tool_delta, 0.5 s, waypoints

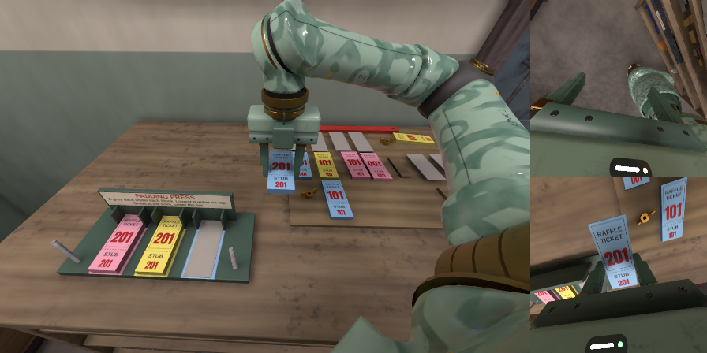R 31 252 306, 2 100 1, 100 -2 -7, 49. L -436 327 -175, 0 100 0, 80 0 60, 110. Base. Head -37 41. Camera 385, 0 66 75, 100 0 0

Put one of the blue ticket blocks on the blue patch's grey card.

R374369510501500499494 L500500500500500500500 B500500500
